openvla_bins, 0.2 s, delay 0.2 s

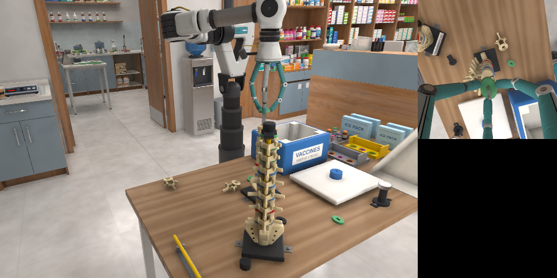R 180 -98 906, 1 93 37, 28 -36 89, 27, tips 0 -18 200, 18 11 200, -18 11 200. Base. Camera 566, -3 -93 -36

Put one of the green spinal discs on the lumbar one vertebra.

128 133 130 128 128 128 18 128 128 128 128 128 128 128 128 128 128 128 128
